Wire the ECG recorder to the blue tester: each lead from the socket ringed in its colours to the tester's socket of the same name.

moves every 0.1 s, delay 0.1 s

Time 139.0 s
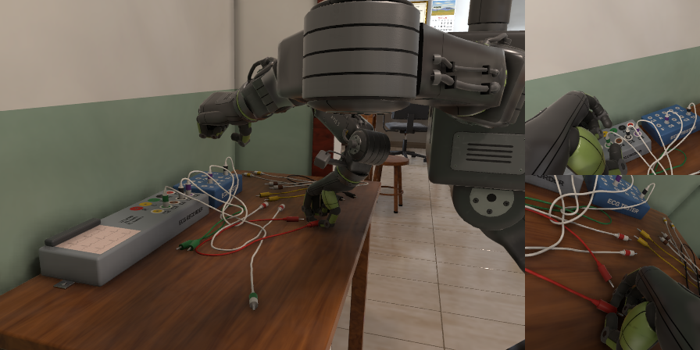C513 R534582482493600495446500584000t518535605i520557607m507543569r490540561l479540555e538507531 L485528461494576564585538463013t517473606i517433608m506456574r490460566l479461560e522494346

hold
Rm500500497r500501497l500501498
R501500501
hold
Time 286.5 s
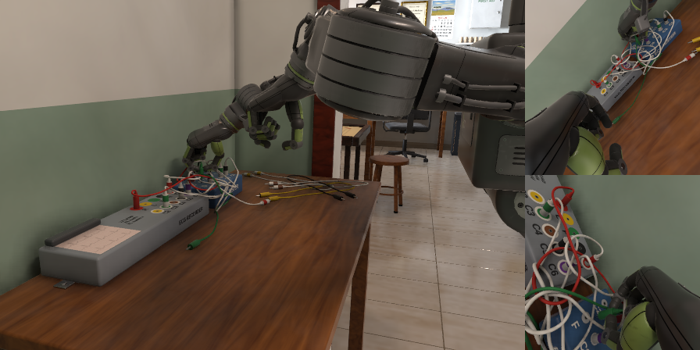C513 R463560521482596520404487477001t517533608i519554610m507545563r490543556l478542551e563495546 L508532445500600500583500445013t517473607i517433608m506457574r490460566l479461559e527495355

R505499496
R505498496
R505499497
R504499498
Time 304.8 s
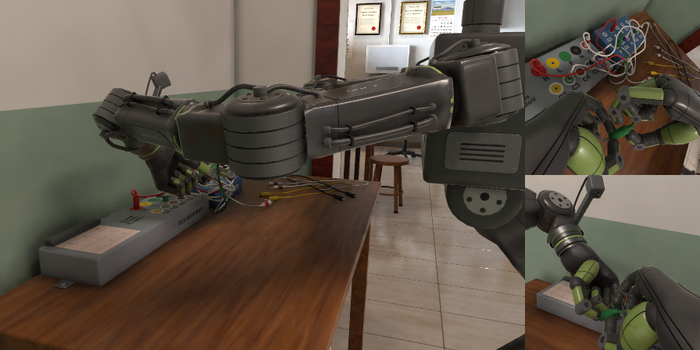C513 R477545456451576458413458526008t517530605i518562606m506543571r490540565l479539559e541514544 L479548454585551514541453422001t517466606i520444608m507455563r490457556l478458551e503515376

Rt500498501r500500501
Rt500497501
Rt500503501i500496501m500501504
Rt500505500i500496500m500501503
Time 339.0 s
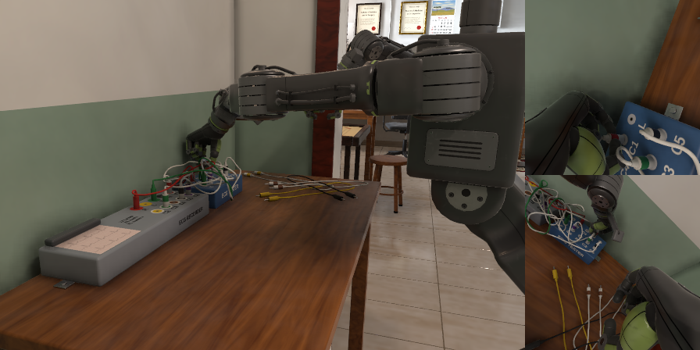C513 R542530548499600500403499526013t517527606i518567608m506544574r490540566l478539560e627497587 L462564547480597486563501422002t519467607i519446610m506455563r490457556l478458550e502509459

L501515498
L501514498
L501516498
L501518497
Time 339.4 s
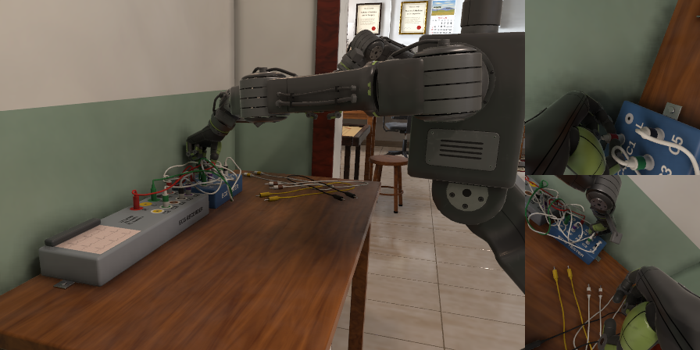C513 R543530548499600500403499526013t517527606i518567608m506544574r490540566l478539560e627497587 L462565547480597486563502422002t519467607i519445610m506455563r490457556l478458550e503510460

hold
hold
hold
hold
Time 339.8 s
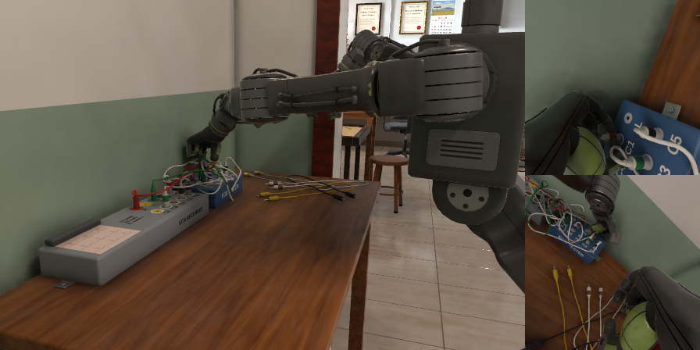C513 R543530548499600500403499526013t517527606i518567608m506544574r490540566l478539560e627497587 L462565547480597486563502422002t518467607i519445610m506454562r490457556l478458550e503510460

L500508498t502482492i504521487m500501501l500501501
L500501498t502497507i500504505m500501505r500500503
R499499499 L501500498t498518516i497481514m500501507r500504506l501503505
Lt497526515i496465514m500503509r500503509l501502508
Lt497528509i497464508m500500508r500502506
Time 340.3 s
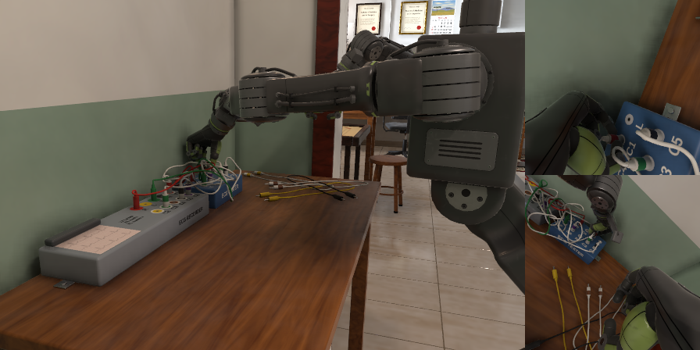C513 R542531549500600500403500526013t517527606i518567608m506544574r490540566l478539560e627497587 L462565547481597485563501422006t519470615i518443617m506456566r490458559l478460552e502510460

L501504497t497524503i499470502m500500509r500500504
L503505500t499519501i500489500
L507503503t501516499i500501500m499499505
L511498506t504510499i500505500
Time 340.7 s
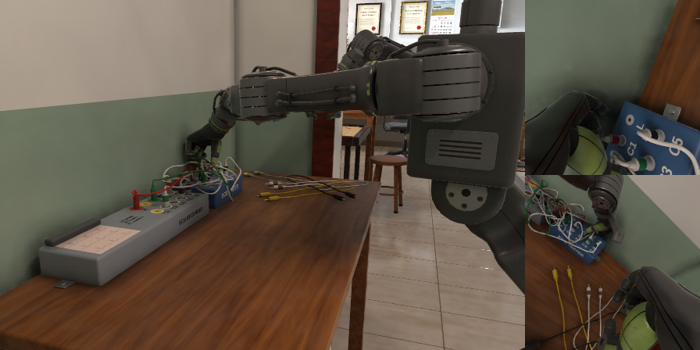C513 R542530548499600500403500526013t517527606i518567608m506544574r490540566l478539560e627497587 L463564547481597485563500422052t511498624i515404625m506457576r490460566l478461559e503509460

L514492508t505504500i500504500
L514486508t504499500m500501498
L513483507t504496501m501501496
L512480506t505493501
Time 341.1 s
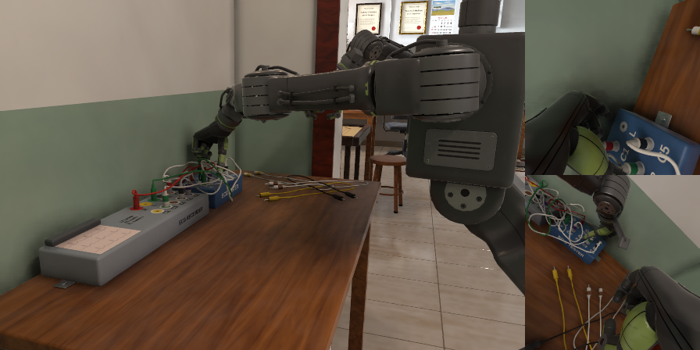C513 R542530548500600500403500526013t517527606i518567608m506544574r490540566l478539560e627497587 L467562550481597485563500422060t512508623i515409625m506456578r490460566l478461559e504508462

R500499500 L510478506t505491501
R498499501498500502500 L509478505t504490501
R496498502496501506500 L508478504t503491501
R493497505492502512500 L509478503t501493500
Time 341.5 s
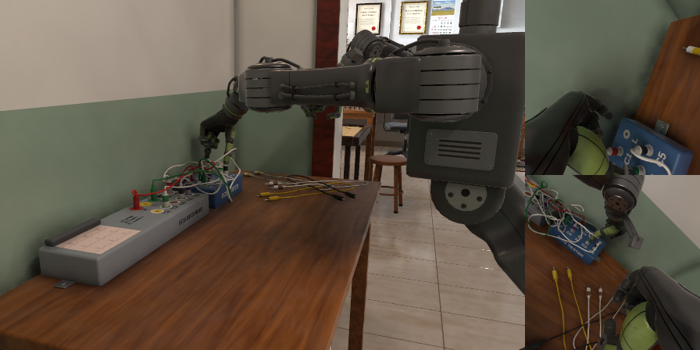C513 R542530549498600499403499526013t517527606i518567608m506544574r490540566l478539560e628498587 L472554553481597485563501422053t517501624i515410625m507457575r490460566l478461559e506505464

R489497507488502517500 L511480501t501494500
R486496511485502521500 L517484496502498498500t500496500
R485496512483502523500 L523489489503497496500t499498499i500503496e490492487
R486497511484503522500 L532495478505495494500t500494493i501512482e483494478
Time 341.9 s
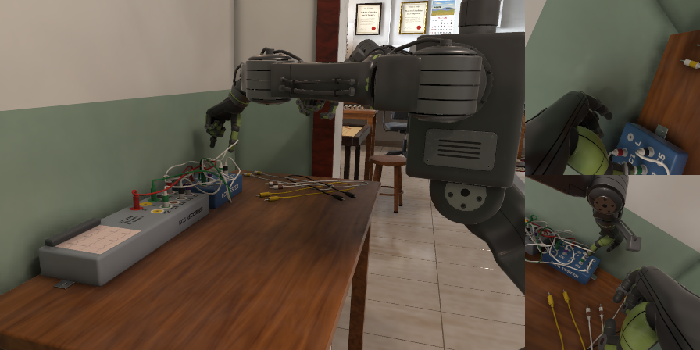C513 R536529552476595482406482530013t517527606i518567608m506544574r490540566l478539560e639501586 L476547553482597486564501423046t516494624i515410625m507457575r490460566l478461559e505501464

R488498509486503520500 L539501469506493492500t500491484i501511483
R491498506489502515500 L543506465507492491500t500493484i501509488
R494498504493501509500 L547511464507492490500t502494489i501510497
L550516467507493490500t504496495i501511500
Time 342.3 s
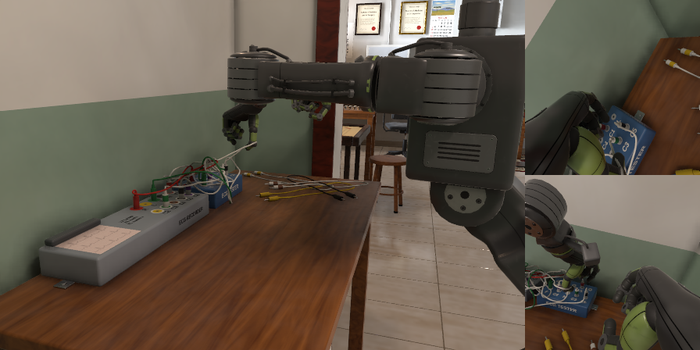C513 R529528556450579465415464539013t517527606i518567608m506544574r490540566l478539560e648504583 L491548542492599494570501429024t513479611i516423608m507457575r490460566l478461559e497501451

R503497498500500502500 L552520469507494492500i501505500e493519482
R506497497 L548526473505496494500t505508500i501503500e497519489
L544531478504498495500t504514501i501505498m500500499r500500499
L539531485502500497500t504520504i500502500m499500500r500500501
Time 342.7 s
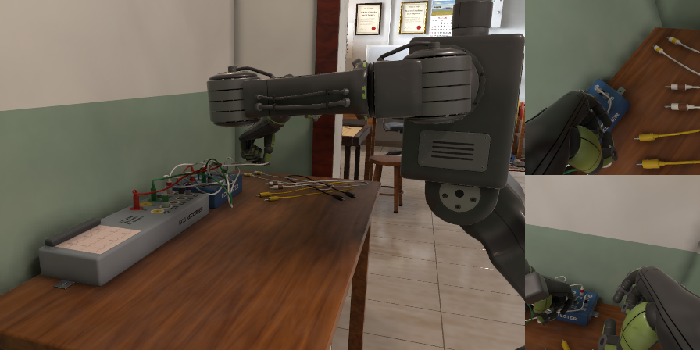C513 R527528557447577463417462540013t517527606i518567608m506544574r490540566l478539560e650504583 L503559531503600503578500438000t513452602i517432608m507456574r490460566l478461559e492509441

L502492499499501501500t504527506m500501500r500500501 B500500500
Lt505532507m500502500
Lt503536506i500499500m500502500
Lt505536503
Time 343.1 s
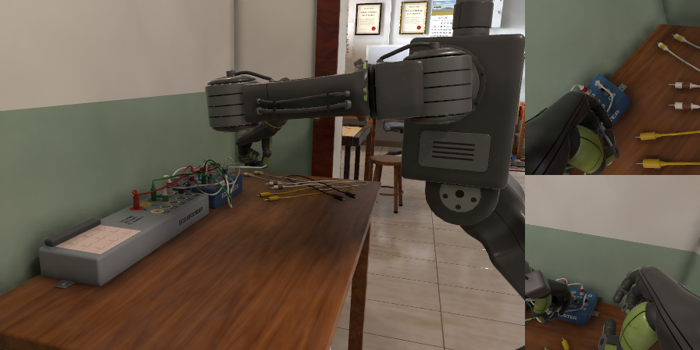C513 R529528556447577463417462540013t517527606i518567608m506544574r490540566l478539560e650504582 L501560530505600504579499439000t516454603i518434608m506456574r490460567l478461559e492510440

R500498498 Lt506534503m501500500r500500499
L515501496t506530501m500499500
L515500496t506525500
L514500497t505523500
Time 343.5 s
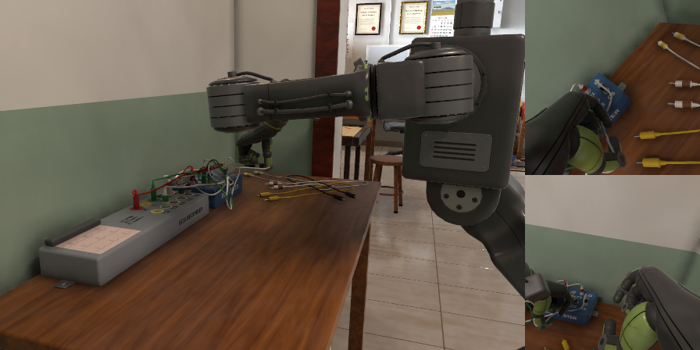C513 R528528556447577463417462540013t517527606i518567608m506544574r490540566l478539560e649504583 L500560531504600504580499439004t519464605i518434608m506457574r490460566l478461559e492511440

L514500498t504521500
L513500498t503519501
Lt502518501i499499500
L512500497
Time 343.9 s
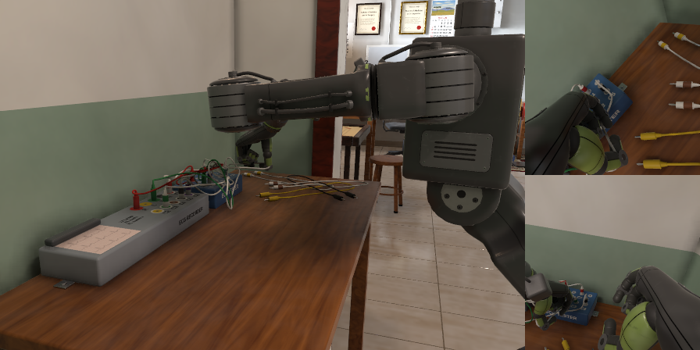C513 R528528556447577463417462540013t517527606i518567608m506544574r490540566l478539560e649504583 L500560531504600504579499439004t522464603i518434608m506456574r490460566l478461559e492511440

Lt497515504i500504499
L512500497501501501500t497506502i502511495m500500497r500500498l501500498
Lt498499499i503517492r500500497
Lt500499499i503514494m500500497r500500497l501499497
Lt500504502i501507500m500500497r500500497
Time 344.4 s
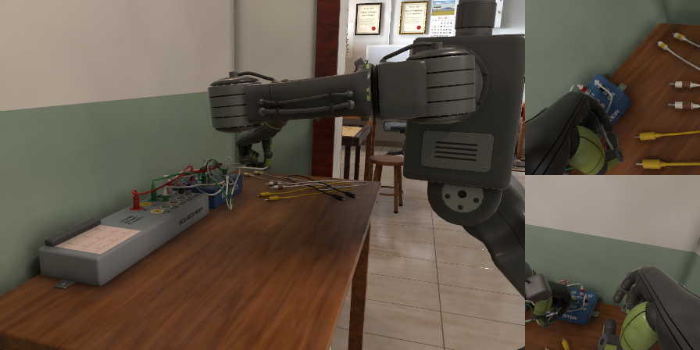C513 R528528556447577463417462540013t517527606i518567608m506544574r490540566l478539560e649504583 L501560531504600504579499439000t518457601i519443603m506456572r490460564l479461558e492511440

Lt500506502i500505501m500500497r500500497l500500498
Lt499512505i498496504m500501500r500500499l501500500
Lt500518505i498487503m500501505r500500502l500501504
Lt500521505i498485502m500500504r500500503
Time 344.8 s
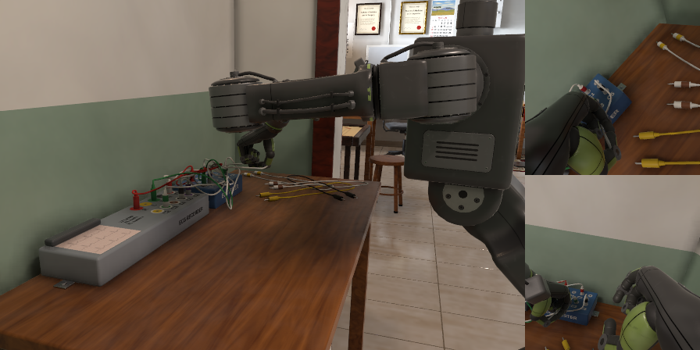C513 R528528556447577463417462540013t517527606i518567608m506544574r490540566l478539560e649504583 L501560531504600504579499439000t518457602i519445606m506456570r490460561l479460555e492511440

Lt500525505i498487500m500500505
Lt501524503i499495500m500500504r500500502
Lt501524502i500502500r500500502
Lt502523501m500500499
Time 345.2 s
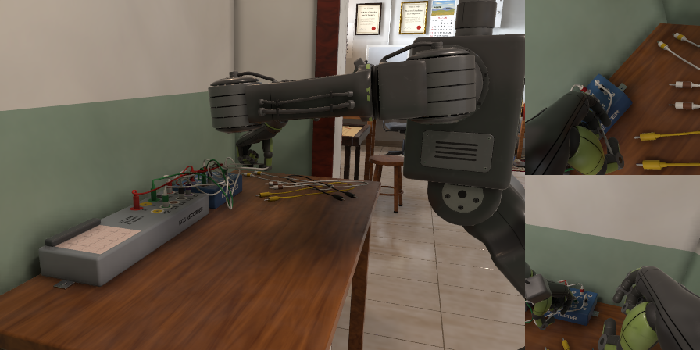C513 R528528556447577463417462540013t517527606i518567608m506544574r490540566l478539560e649504583 L500560531504600504579500439008t516466606i517429608m506457576r490460564l479461559e492511440

Lt502523500m500500499
Lt502521499m500500498
Lt502511499i500501500
Lt500491498
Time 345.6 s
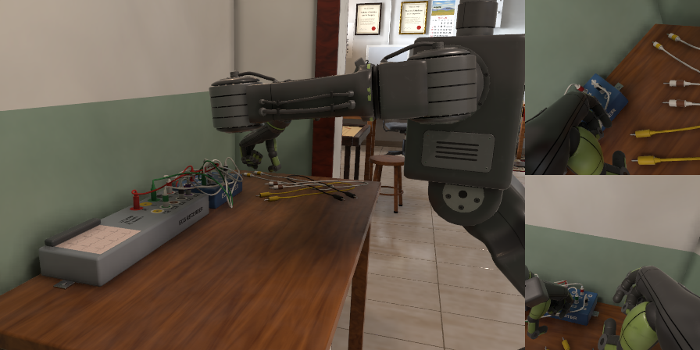C513 R529527556447576463417462540013t517527606i518567608m506544574r490540566l478539560e649504583 L503560531504600504579499438027t518486608i517433608m506457575r490460566l479461559e492511440

L497502500t499488498
Lt499489499
Lt499493499
hold
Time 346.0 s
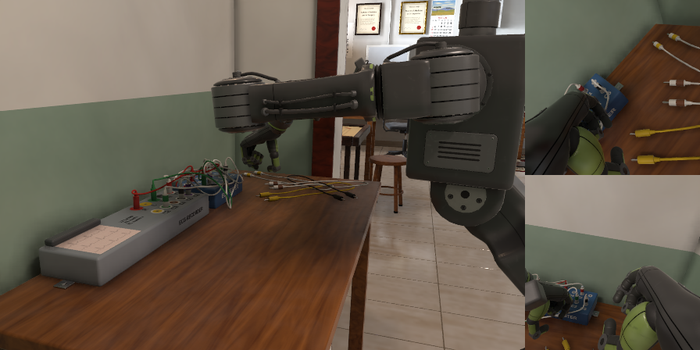C513 R528528556447577463417462540013t517527606i518567608m506544574r490540566l478539560e648504583 L503561531504600504579500438016t518476606i517433608m506457575r490460566l479461559e492512440

Lt500499500
L502500498t500500501
L504502498
L507506497501501500500
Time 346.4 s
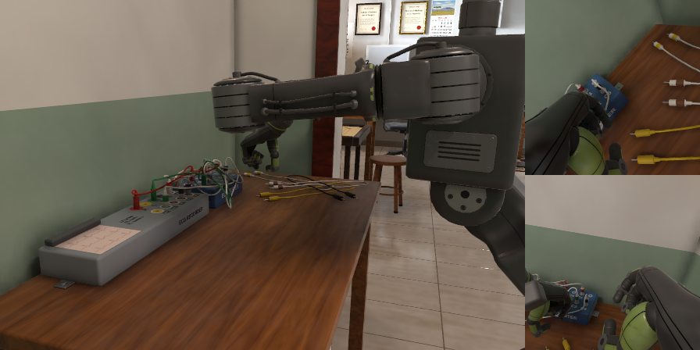C513 R529528556447577463417462540013t517527606i518567608m506544574r490540566l478539560e648504583 L503561530503600504579500438013t517473606i517433608m506457575r490460566l479461559e492512440

L512510495
L516514494501500499500
L519516494502500499500e502509501
L519516494502501500500
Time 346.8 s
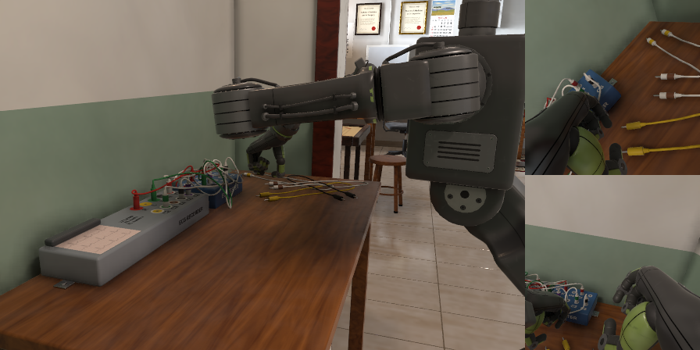C513 R529528556447577463417462540013t517527606i518567608m506544574r490540566l478539560e648504583 L508565529504600505578500438013t517473606i517433608m506457575r490460566l479461559e493515440

L517514494
L513511495
L508507496501501499500
L505503498
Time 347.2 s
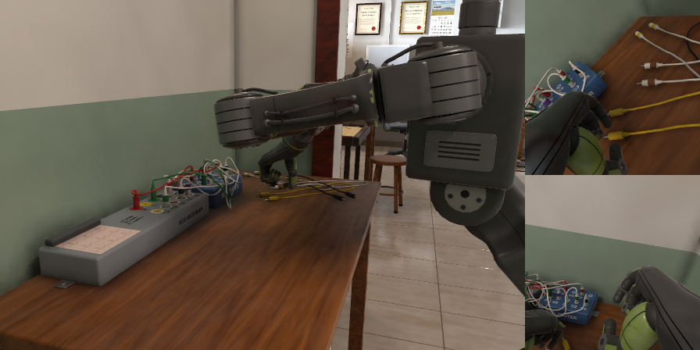C513 R529528556447577463417462540013t517527606i518567608m506544574r490540566l478539560e648504583 L515572527504600507578501437013t517473606i517433608m506457575r490460566l479461559e494519441

L502500498500500500500
hold
L500499499
hold
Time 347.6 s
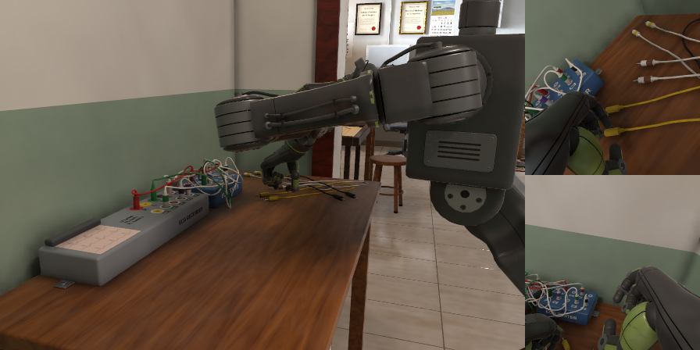C513 R529528556447577463417462540013t517527606i518567608m506544574r490540566l478539560e648504583 L516573527505600507578501437013t517473606i517433608m506457575r490460566l479461559e494520440

hold
L496501499
L492504499500499500500
L486506500500498499500
L483508500500497499500
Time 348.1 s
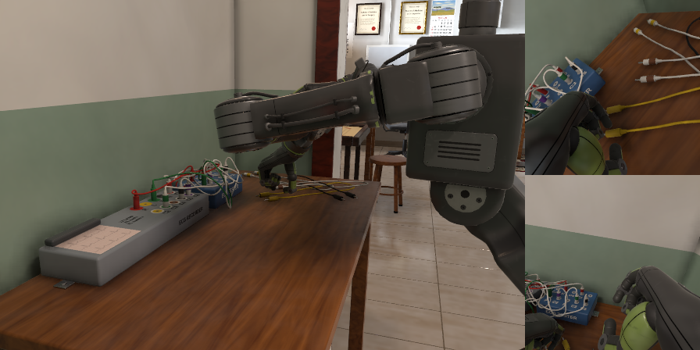C513 R529528556447577463417462540013t517527606i518567608m506544574r490540566l478539560e648504583 L514574527505600507578501438013t517473606i517433608m506457575r490460566l479461559e494520440

L486510499
L490511499500499500500
L495509499
L499507499
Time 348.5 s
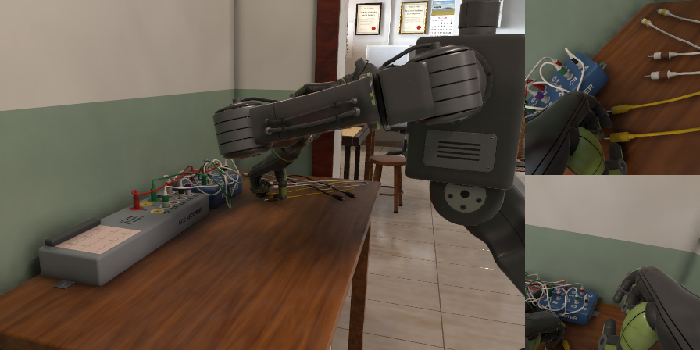C513 R529528556447577463417462540013t517527606i518567608m506544574r490540566l478539560e648504583 L508579527506600507580500440013t517473606i517433608m506457575r490460566l479461559e494522438

hold
hold
hold
L500500499
hold
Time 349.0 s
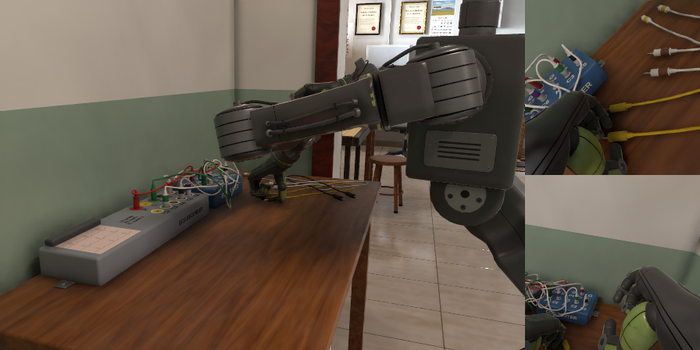C513 R529528556447577463417462540013t517527606i518567608m506544574r490540566l478539560e648504583 L508581527505600507580500440013t517473606i517433608m506457575r490460566l479461559e494523438

L501501499
L501501499
L501502499
hold
L501501498t500495500i500505500
hold
